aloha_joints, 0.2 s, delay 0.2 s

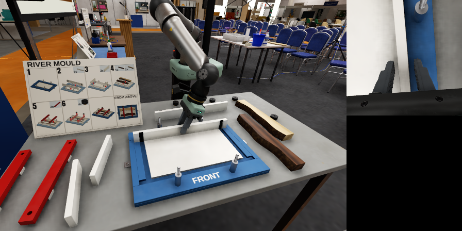R joints -130 -66 -128 91 -82 66 124, 586 -241 51, 0 -36 -93, -100 0 0, 31. Torso joints 584. Base. Camera 1079 -430 437, -81 25 -53, 28 96 3
[-2.269, -1.148, -2.231, 1.592, -1.436, 1.148, 2.170, 0.28, 0.584, 0.000, 0.000, 0.000]

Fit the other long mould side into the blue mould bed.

[-2.239, -1.049, -2.163, 1.649, -1.363, 1.202, 2.156, 0.28, 0.584, 0.000, 0.000, 0.000]
